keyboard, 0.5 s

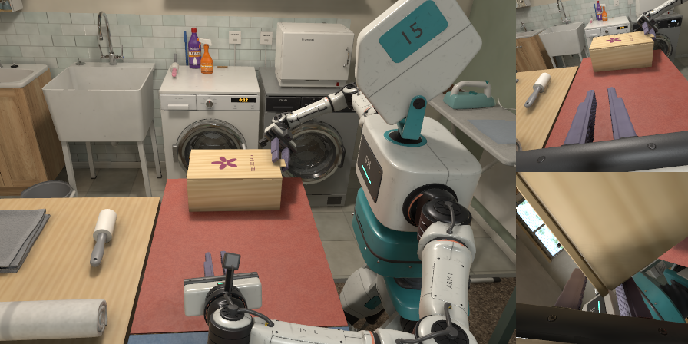R 96 646 1186, -5 12 -99, 70 71 5, 38. L -67 569 624, -17 31 94, 98 0 18, 20. Base. Camera 773, 2 50 87, 100 -3 0

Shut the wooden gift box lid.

R> d30 r3 w17 z22
